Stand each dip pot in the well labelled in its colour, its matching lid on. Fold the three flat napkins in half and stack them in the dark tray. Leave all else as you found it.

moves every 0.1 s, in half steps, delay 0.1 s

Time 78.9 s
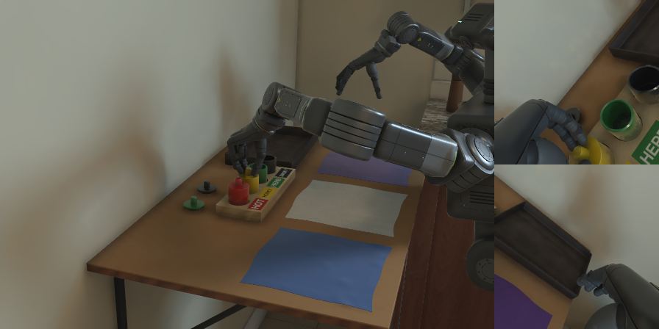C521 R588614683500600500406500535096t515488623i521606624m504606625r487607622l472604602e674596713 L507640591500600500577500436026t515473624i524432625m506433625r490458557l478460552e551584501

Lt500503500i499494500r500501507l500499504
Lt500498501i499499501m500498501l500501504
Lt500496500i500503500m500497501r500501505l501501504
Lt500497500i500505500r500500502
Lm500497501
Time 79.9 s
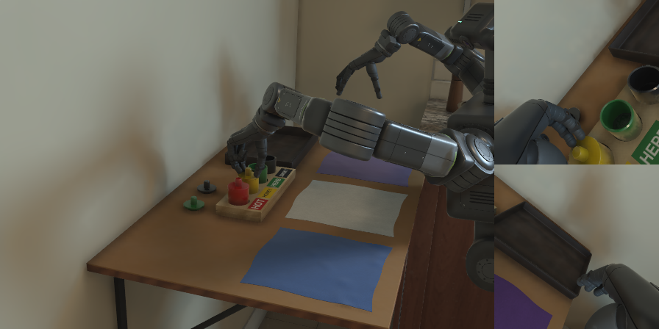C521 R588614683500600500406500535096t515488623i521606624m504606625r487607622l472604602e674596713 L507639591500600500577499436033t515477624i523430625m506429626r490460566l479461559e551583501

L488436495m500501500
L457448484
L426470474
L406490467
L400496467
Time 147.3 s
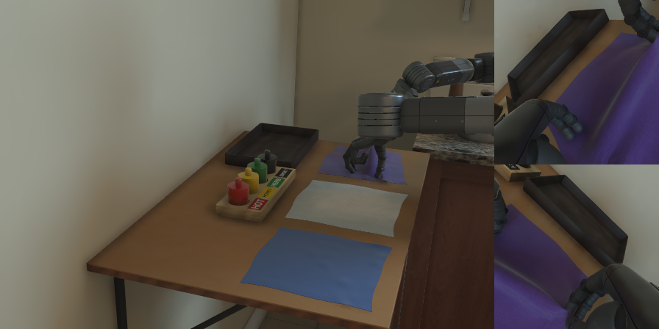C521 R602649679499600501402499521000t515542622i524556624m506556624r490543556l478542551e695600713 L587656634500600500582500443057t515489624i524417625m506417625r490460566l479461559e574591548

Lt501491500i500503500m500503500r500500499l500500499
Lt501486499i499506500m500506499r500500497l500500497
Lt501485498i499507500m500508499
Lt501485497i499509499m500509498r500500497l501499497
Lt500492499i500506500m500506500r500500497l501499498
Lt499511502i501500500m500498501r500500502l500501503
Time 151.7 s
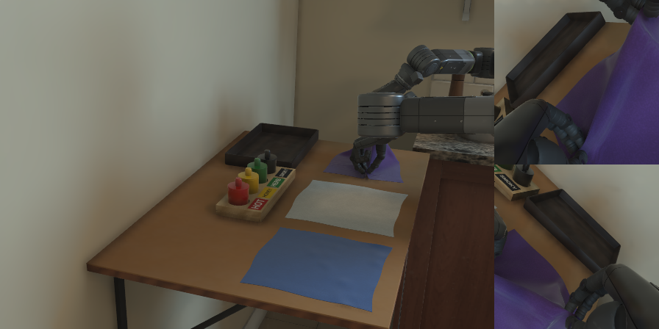C521 R603636675499600501402499521000t516542622i524556624m506556624r490543556l478542551e693597713 L589656635500600500582500442000t516457621i522444624m506442623r490460559l479460553e574592550

Lt501491497i500507498m499505499l500499498
Lt501490497m499505499
Lt501489496i499508497m500505498r499499499l500499499
Lm500506498
Lt500489496i498509498r500498499
Li498509497
Lt500488496i498510497m500506498
Lt501487495i498510496m500507497
Lt501486495
Li498511496
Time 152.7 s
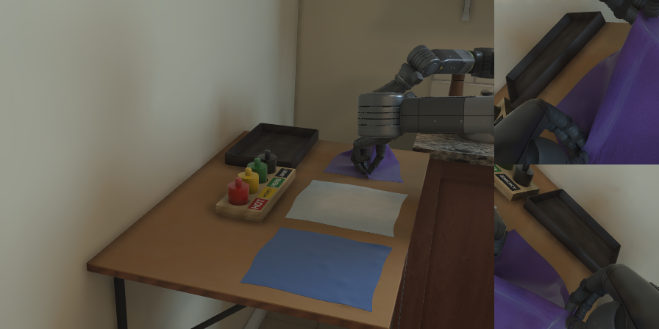C521 R603636675499600501402499521000t516542622i524556624m506556624r490543556l478542551e693597713 L589656635500600500582500443000t517457622i524444625m507444624r490457556l478458551e574592550

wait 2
Lt500486494m499508497
hold
Li497512496
Lt500485494
hold
Li498512495m499508496
Lt501484493
hold
R500496498 L500492496
R502494500 L500482496
R502492502 L500472496
R504490504 L500468496
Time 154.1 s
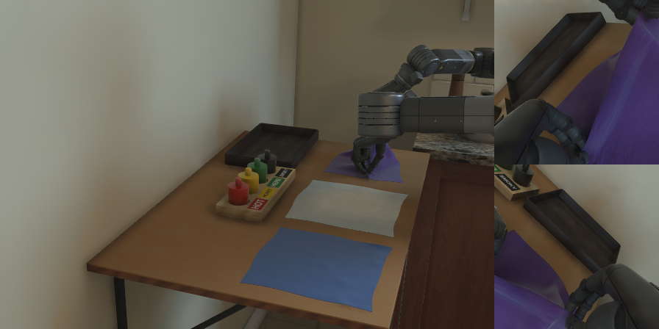C521 R603636675499600501402499521000t516542622i524556624m506556624r490543556l478542551e693596713 L589655635500600500582500442000t517458623i524444626m505445624r490457556l478458551e574590550

R502490504 L500464496
R502488504500500498500 L498464494
R502488504 L498462494
R502486504 L498462494e500472500
R502488502 L498462496
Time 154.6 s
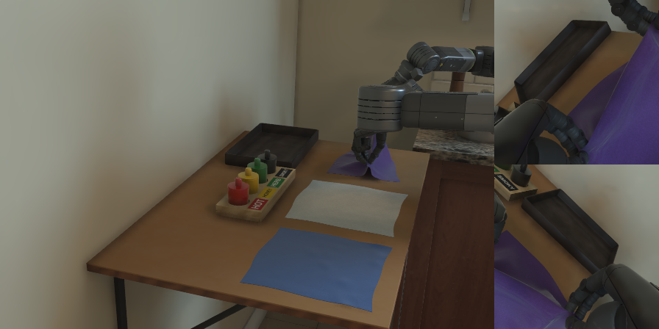C521 R603634676500600500402500521000t516542622i524556624m506556624r490543556l478542551e693595714 L589646634500600500582500442000t517458623i524444626m505445624r490457556l478458551e574586549

R502486500 L500462496
R500484500 L498462496
R500484500 L498462496
R500484500 L496464496
R500482500 L498462496
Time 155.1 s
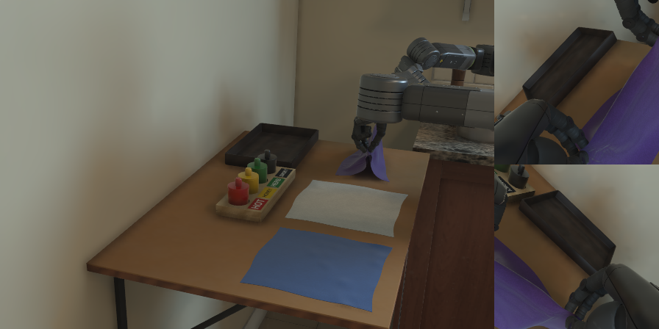C521 R603631677500600500402500521000t516542622i524556624m506556624r490543556l478542551e693595714 L588638634500600500582500443000t517458623i524444626m505445624r490457556l478458551e573581548

R498480500 L498462496
R498478498 L496462498
R496476498 L494464498
R496474500 L494464498
R496472500 L494464498e504474502
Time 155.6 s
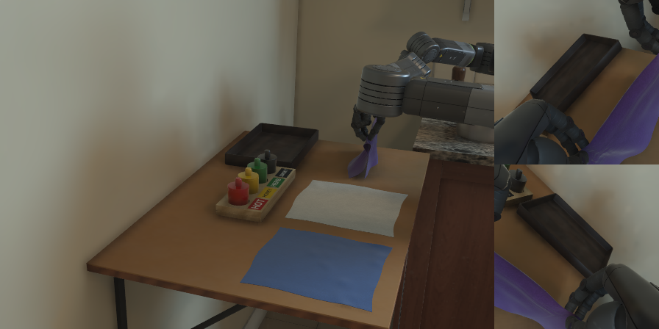C521 R602627678500600500402500521000t516542622i524556624m506556624r490543556l478542551e692593714 L587630634500600500582500442000t517458623i524444626m505445624r490457556l478458551e573577547

R496474498 L494462500
R496474498 L494464500
R496476498 L496466498
R496478498 L496470498
R498482498 L496476498
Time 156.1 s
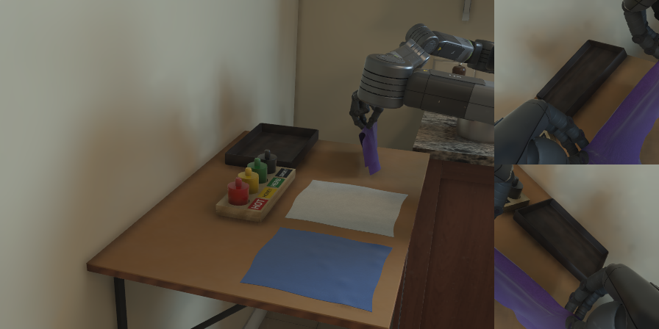C521 R601621678500600500402500521000t516542622i524556624m506556624r490543556l478542551e690591714 L585622634500600500582500442000t517458623i524444626m505445624r490457556l478458551e574572546

R498486498 L498484498
R500492498
hold
hold
hold
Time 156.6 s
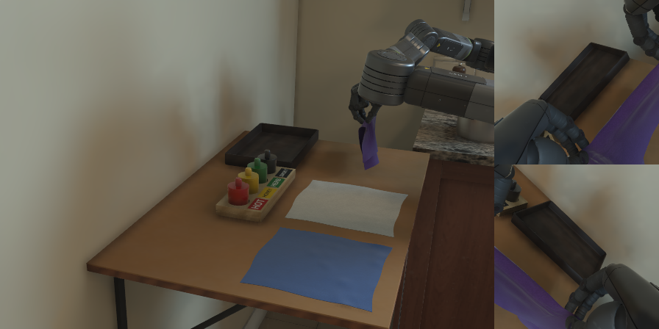C521 R601619678500600500402500521000t516542622i524556624m506556624r490543556l478542551e689591714 L585619635500600500582500443000t517458623i524444626m505445624r490457556l478458551e574571546

hold
hold
R502498496
hold
hold
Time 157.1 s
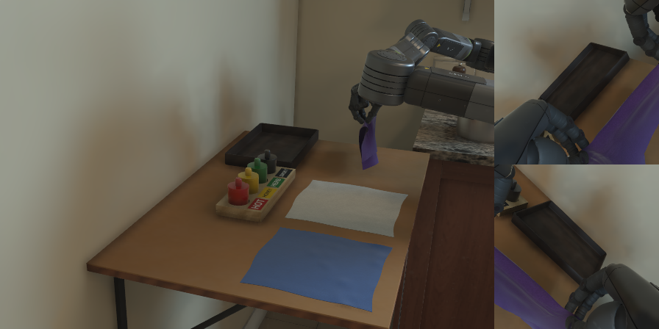C521 R601619678500600500402500521000t516542622i524556624m506556624r490543556l478542551e689591714 L585619635500600500582500442000t517458623i524444626m505445624r490457556l478458551e574571546

hold
hold
hold
hold
B504500500
B515501500
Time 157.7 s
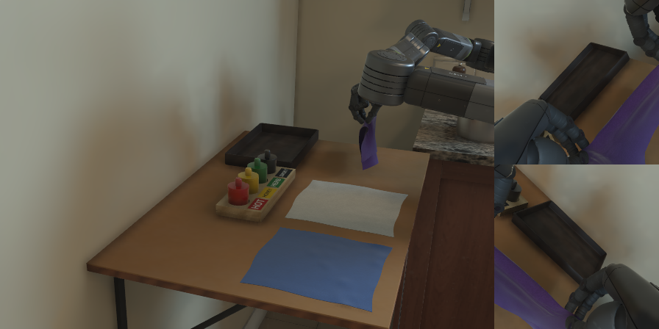C521 R601619678500600500402500521000t516542622i524556624m506556624r490543556l478542551e689591714 L585619635500600500582500443000t517458623i524444626m505445624r490457556l478458551e574571546

B529502500
B540503499
B544503499
B539503500
B527502500
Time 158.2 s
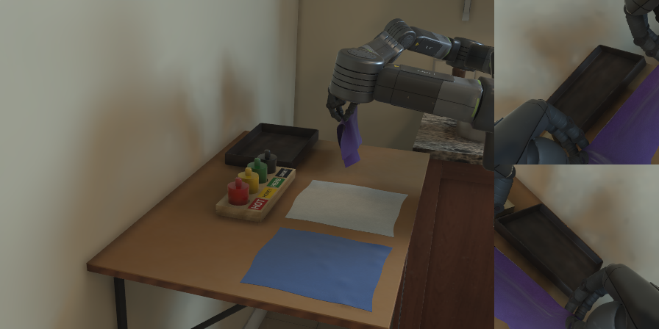C521 R582620685500600500402500521000t516542622i524556624m506556624r490543556l478542551e671591720 L565620641501600500582499442000t517458623i524444626m505445624r490457556l478458551e556571553

hold
hold
L514492493500500502500
hold
hold
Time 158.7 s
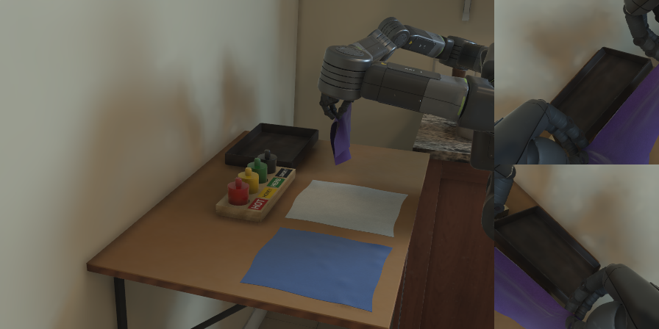C521 R583619685499600501402499521000t516542622i524556624m506556624r490543556l478542551e670591721 L566619641499600500582501442000t517458623i524444626m505445624r490457556l478458551e554571554

hold
hold
hold
hold
hold
